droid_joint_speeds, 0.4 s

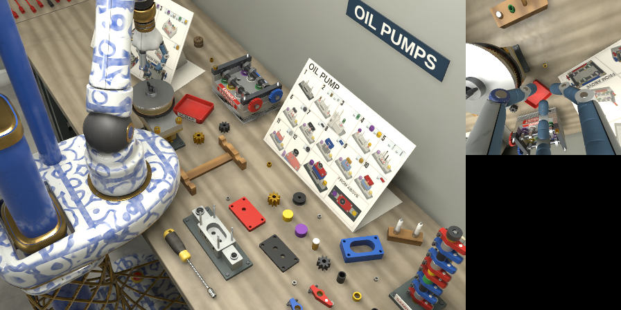R joints -44 30 10 106 -7 45 18, 335 353 182, 0 -1 -100, 77 64 0, 26, tips 0 -21 147, 18 10 147, -18 11 146. Torso joints 583. Base. Camera -187 -869 1236, 38 55 -74, 83 -56 1

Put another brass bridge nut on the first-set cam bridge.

[-0.08, 0.48, -0.09, 0.05, -0.11, -0.53, 0.09, 0.82, 0.000, 0.000, 0.000, 0.000, 0.000, 0.000, 0.000, 0.000, 0.000, 0.000, 0.000, 0.001, 0.001]
